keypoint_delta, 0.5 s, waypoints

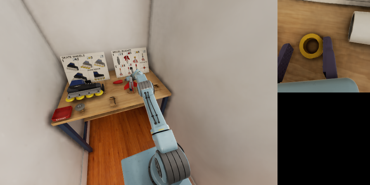R -105 596 908, -50 61 61, 77 0 63, 54. Camera 617, 0 67 74, 100 0 0

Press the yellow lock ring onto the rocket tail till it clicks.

R499505499530501525469501474
